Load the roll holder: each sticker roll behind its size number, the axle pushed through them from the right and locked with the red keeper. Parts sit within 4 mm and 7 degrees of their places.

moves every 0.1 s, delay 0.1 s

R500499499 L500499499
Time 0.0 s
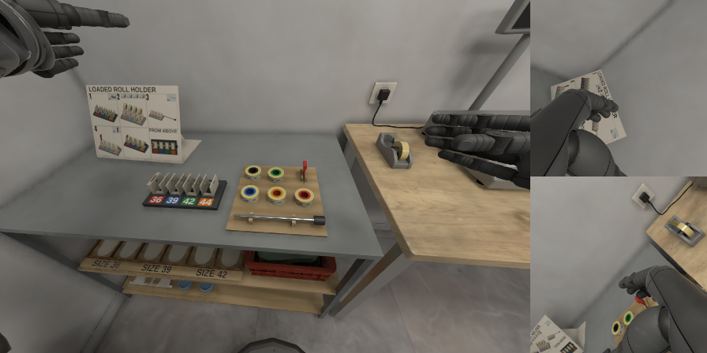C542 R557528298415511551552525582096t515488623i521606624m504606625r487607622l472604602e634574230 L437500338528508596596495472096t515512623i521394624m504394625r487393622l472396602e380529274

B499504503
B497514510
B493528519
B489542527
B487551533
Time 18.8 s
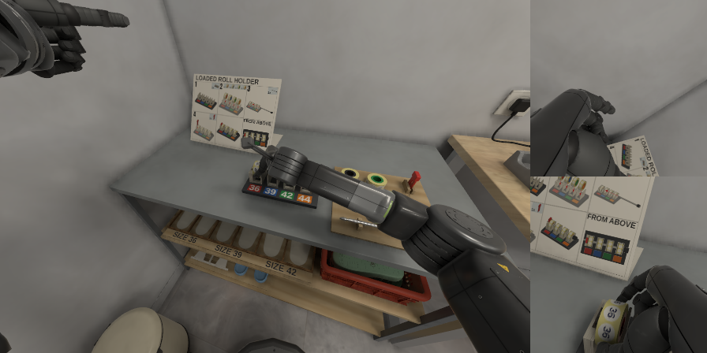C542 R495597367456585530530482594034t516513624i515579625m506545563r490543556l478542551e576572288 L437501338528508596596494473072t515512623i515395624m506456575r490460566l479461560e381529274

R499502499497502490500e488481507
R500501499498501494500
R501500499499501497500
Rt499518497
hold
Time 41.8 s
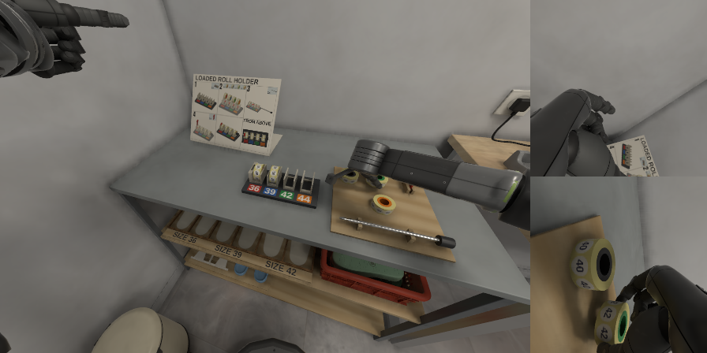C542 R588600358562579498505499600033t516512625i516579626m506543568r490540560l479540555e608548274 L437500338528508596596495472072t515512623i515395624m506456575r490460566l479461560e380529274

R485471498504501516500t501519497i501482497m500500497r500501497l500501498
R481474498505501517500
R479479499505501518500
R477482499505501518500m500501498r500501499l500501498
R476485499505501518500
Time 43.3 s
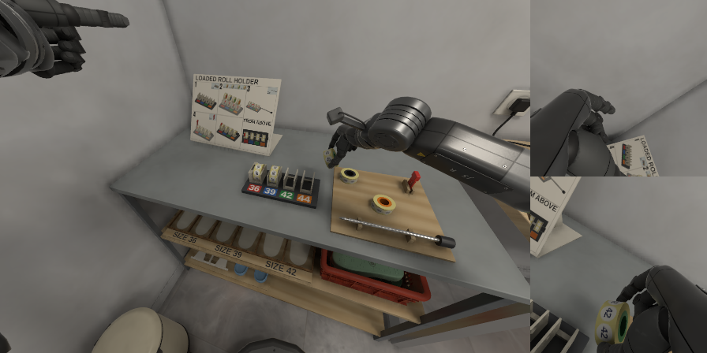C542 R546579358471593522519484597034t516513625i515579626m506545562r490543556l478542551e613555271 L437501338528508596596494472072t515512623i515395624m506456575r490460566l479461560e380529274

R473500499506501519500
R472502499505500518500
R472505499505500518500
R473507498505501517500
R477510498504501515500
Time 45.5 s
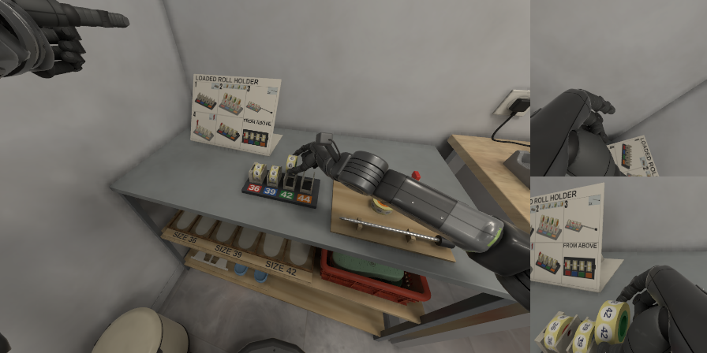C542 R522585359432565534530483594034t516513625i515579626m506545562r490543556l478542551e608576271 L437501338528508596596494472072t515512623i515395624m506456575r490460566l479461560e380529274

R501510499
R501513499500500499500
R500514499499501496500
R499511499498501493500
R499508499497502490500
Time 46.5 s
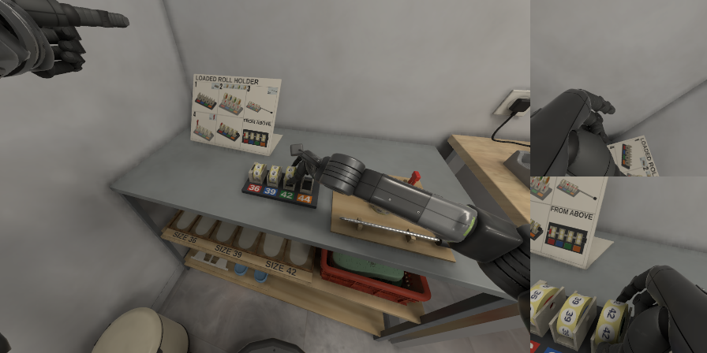C542 R521596359454584530530482594034t516513625i515579626m506545562r490543556l478542551e602573276 L437501338528508596596494472072t515512623i515395624m506456575r490460566l479461560e380529274

R499503499497502490500
R500501500498501494500
R500501499
R500501499499500499500
hold
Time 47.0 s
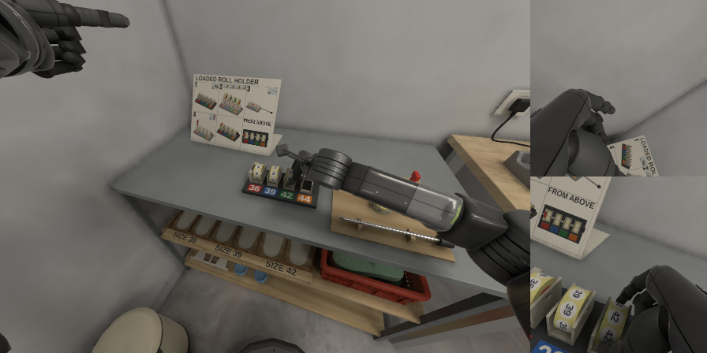C542 R521597359466590528529482594033t516514625i515578625m506545562r490543556l478542551e598569281 L437501338528508596596495472072t515512623i515395624m506456575r490460566l479461560e380529274

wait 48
Rt500516498i502484498 Lt500499500i500504501
R501501499500500501500t500507499i501493499 L501499499499500500500t500494502i500512502
Rt500499500i500501500 L501499499500500500500t500488501i500517501
R500501499t500499500 Lt500485501i500514501
Rt500498500i500501500 Li500511500
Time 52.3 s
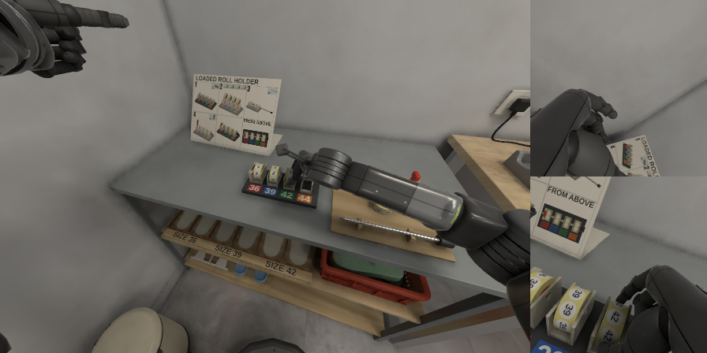C542 R521598359466590527529483594034t516513624i515579625m506545562r490543556l478542551e598569280 L437501338528508596596494472060t515507625i515406626m506456575r490460566l479461560e380529274

R500499499t500498500i500502500 Lt500490500i500512500
R500494498t500496500i500503500 L502501498500501501500t500488500i500511500
R501488498500500499500t500492500i500510500m500499505r500498504l500498504 L504505499499503503500t500488500i500511500
R504479497500499497500m500498507r500499504l500499503 L507511500498506506500t500490500i500505500
R508472496499498494500i500506500m500499508r500498507l501498506 L510515502498508509500t500491500i500506500
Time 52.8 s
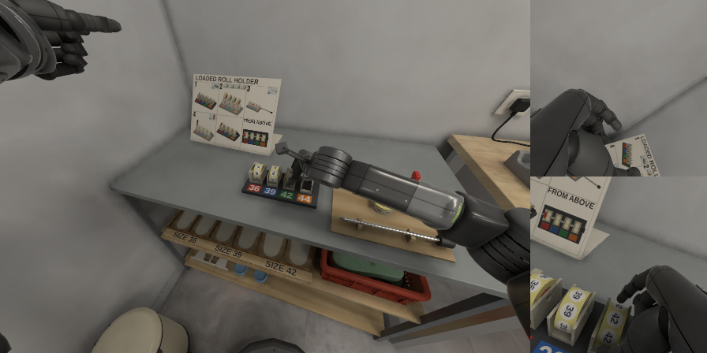C542 R521595359467590527529483594045t516506625i515587626m506544565r490542558l478541553e598566281 L438502338531510595595497470029t515485625i515426626m506457575r490460566l479461560e379531273

R514470492498497490500m500500506l501500503 L512518502497510512500t500491500i500505500
R520472489498495486500t499500500m500500505r500500503l500500503 L513520502497512513500t500498499i500507499m500500499r500500499l500499499
R526479487497494483500m500500503r500500502l500500502 L513520502496513514500t501487497i502518496m500500497r500500498l500500498
R529485485496494482500r500500502 L513519503496514514500t500497500i500501500m500499500r499500500l500500499
R530490484496494482500 L513520503496514514500t500490498i501507498m500500499r500500499l500500499
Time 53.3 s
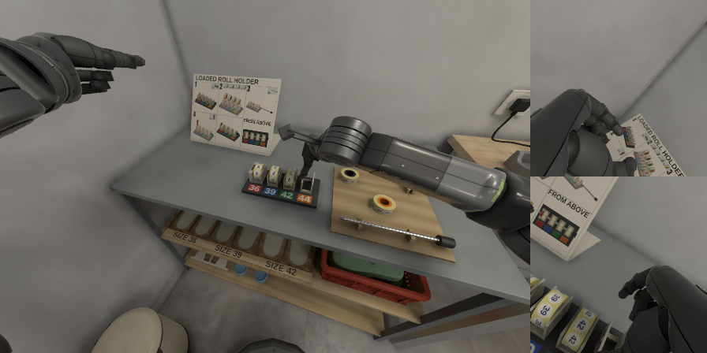C542 R532582354487597521517481597049t515503625i515591626m506543574r490541564l478540558e603552279 L445514340545524586586515450010t516473623i516440624m506457573r490460565l479461559e375539270

R531493484496494482500r500500502l501500501 L512520503496513513500t499503501i499491502m500500502r500500501l500500501
R532495484496494481500 L513520503496513514500
R532496483497494481500 L513519503496513514500
R531498483497494482500 L513520503496513514500
R532500483496494482500 L513520503496513513500
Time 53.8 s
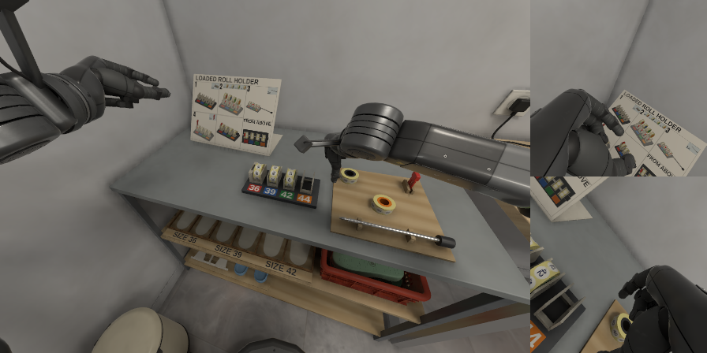C542 R550580345519597516500484599049t515503625i515591626m506543574r490541566l479540559e610545272 L452526341556544571565530430014t515474624i515432626m506456575r490460566l479461560e373544267

R532502483496495482500 L513519503497513513500
R532503483496494481500l500499500 L514519504497513514500
R531506483496494481500 L514520504496513514500
R530508484497494482500 L514519503496513514500
R528511485497495484500 L514519503496513514500
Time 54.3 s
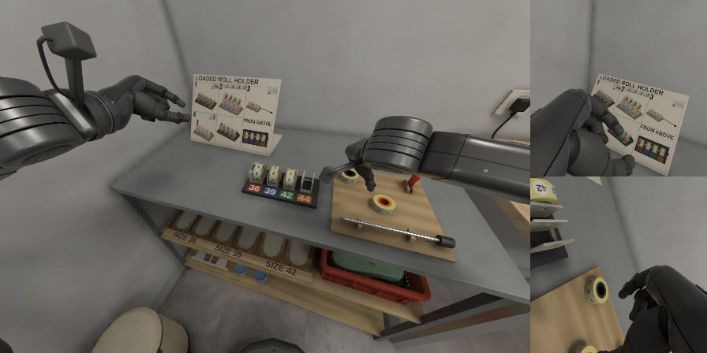C542 R567582337549586513485493599049t515503625i515591626m506543574r490541566l479539559e617542265 L459538344557563553537537415015t515474624i515432626m506456575r490460566l479461560e373546267

R525512487497496487500 L515519503496513514500
R518511490498497491500 L515520504496513513500e505492507
R511509494499499495500 L515520504496513513500
R505505497 L514519503497513514500
L514520503496513514500
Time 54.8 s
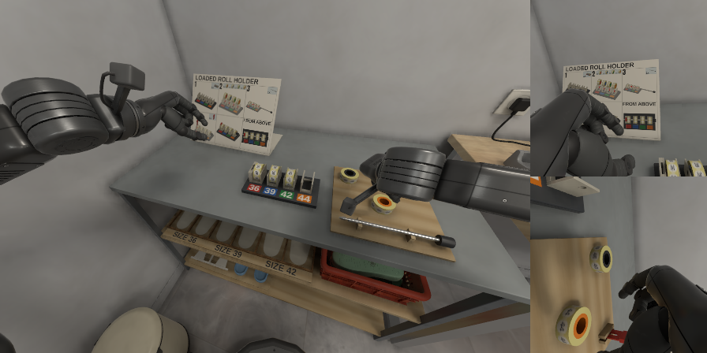C542 R578587332563577513479500598049t515503625i515591626m506543574r490541566l479539559e620543261 L466549345550580534506536407015t515474624i515432626m506456575r490460566l479461560e376542272

L514520503496513513500
L515521503496512513500
L515520503497510512500
L514518503498509510500
L510513501499506506500
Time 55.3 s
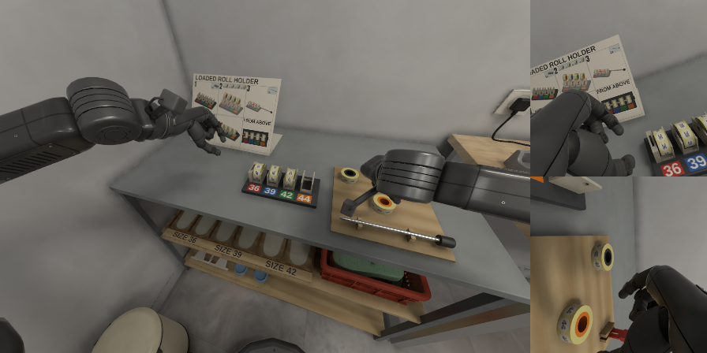C542 R578587332563577513479500598049t515503625i515591626m506543574r490541566l479539559e620543261 L473562347535592519477528407015t515474624i515432626m506456575r490460566l479461560e381538280

L506509500499503503500
L503504499
hold
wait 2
L501498499
L501497498
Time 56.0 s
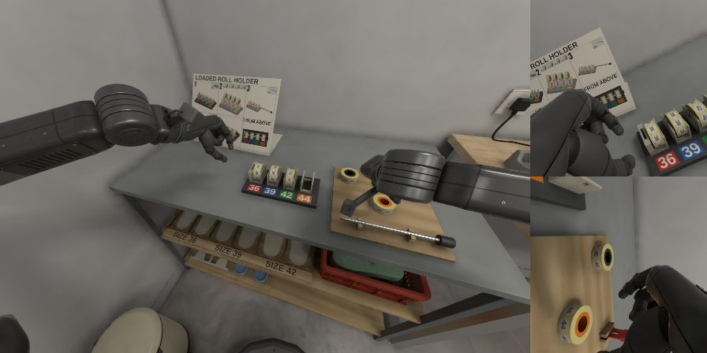C542 R578587332563577513479500598049t515503625i515591626m506543574r490541566l479539559e620543261 L475565347532593516472525407015t515474624i515432626m506456575r490460566l479461560e382538282

hold
hold
hold
R504505499
R508512500
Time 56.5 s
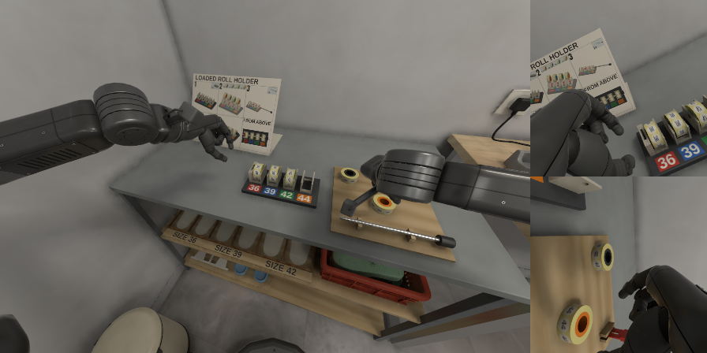C542 R578587332563577513479500598049t515503625i515591626m506543574r490541566l479539559e620543261 L475565347532593516472526407015t515474624i515432626m506456575r490460566l479461560e382537282

R513521501500499500500
R515528502
R512530501
R506527500
R502519500
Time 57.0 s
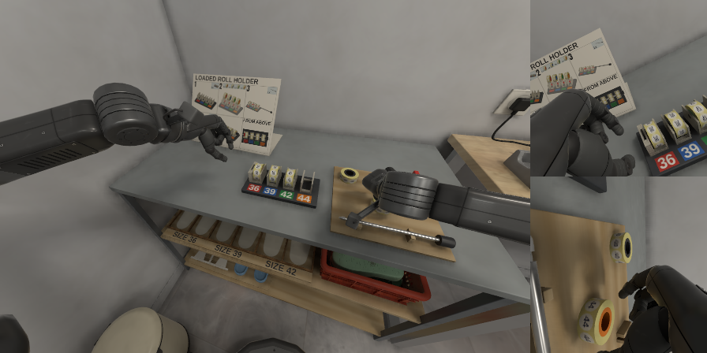C542 R583602333563577514478500598049t515503625i515591626m506543574r490541566l479539559e623551258 L475565347532593516472525407015t515474624i515432626m506456575r490460566l479461560e382537282

R501514499
R500507499
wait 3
Rt500505500i500495500
Rt500510500i500490500
Rt500511500i500489500
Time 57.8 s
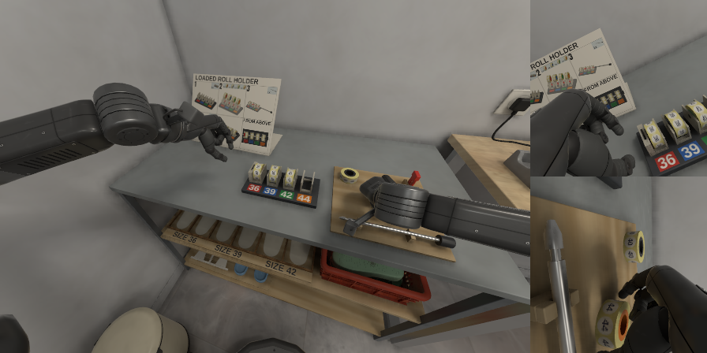C542 R584606333563577514478500598045t515506625i515588626m506543574r490541566l479539559e623553259 L475565347532593516472526407015t515474624i515432626m506456575r490460566l479461560e382537282

Rt500510500i500490500
Rt500501500i500498500r500500499
Rt501507499i501492499m500500498r500500498l500501498
R501499499t501514498i501486498m500500497r500500497l501500497
Rt501516498i501484498m500500497r500500497l501501497
R500496499t500519497i501482497m500500497r500500497l501501497
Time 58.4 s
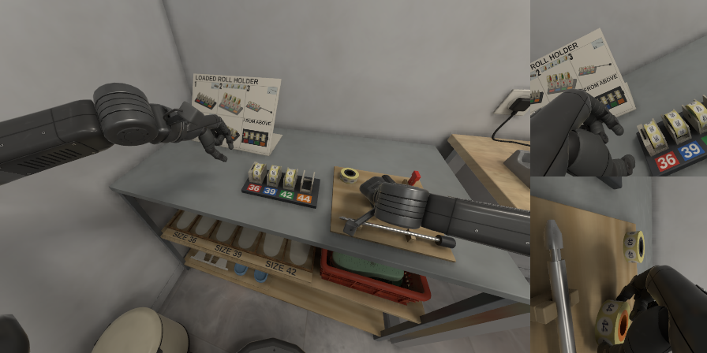C542 R584606333563577514478500598033t515513624i515580625m506543572r490540564l479539557e623553259 L475565347532593516472526407015t515474624i515432626m506456575r490460566l479461560e382537282

R500492499t501519497m500500497r500500497
R499485500501501503500i502482497m500500497r500500497l500500498
R499478500501501506500i502481497m500500497r500500497l500500498
R496472501501502510500
R493471502502503514500m500500497r500501497l500501498
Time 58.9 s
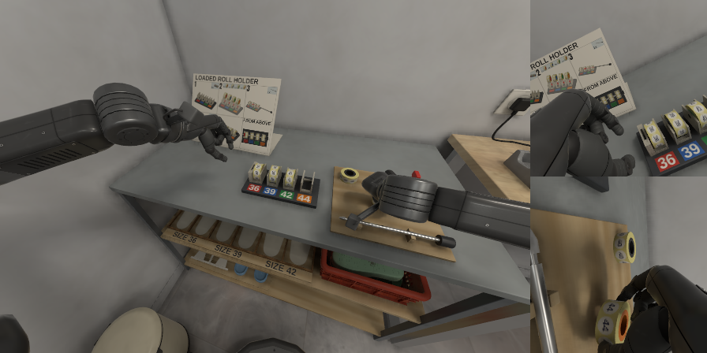C543 R583599333558580514480498598033t515514624i515580625m506544567r490540560l479540553e624549257 L475565347532593516472525407015t515474624i515432626m506456575r490460566l479461560e382537282

R491474504503503517500
R489477506503503518500m500500497r500501498l500501498
R486480507503503519500
R484482507503503519500
R483485507502503519500m500502499r500501499
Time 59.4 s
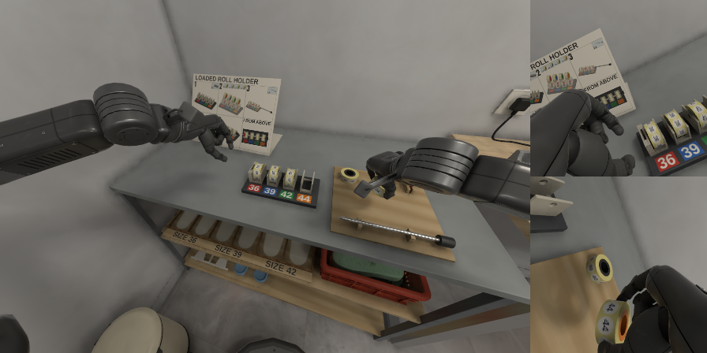C542 R576587337530594515487488598033t515514624i515580625m506544563r490541557l478541551e625548255 L475565347532593516472526407015t515474624i515432626m506456575r490460566l479461560e382537282

R482487507502503519500
R482488508503504519500
R482489508503503518500
R481491508503503518500
R480492508503503519500
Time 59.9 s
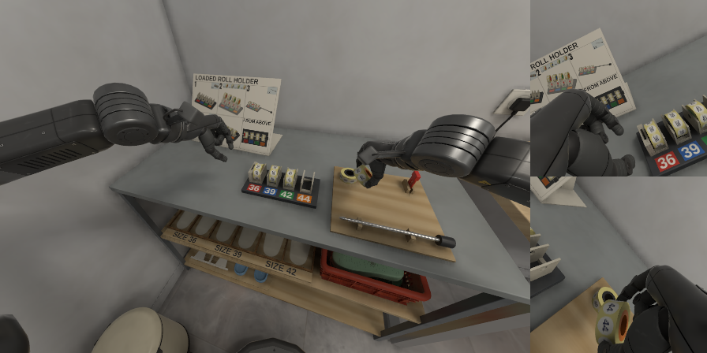C542 R565581341498598518499482598034t515514624i515580625m506546563r490542556l478541551e625550256 L475565347532593516472526407015t515474624i515432626m506456575r490460566l479461560e382537282

R480493508503503519500
R480495508503503519500
R480496508503503518500
R479497509503504519500
R480498509503504519500t500518497r499501500
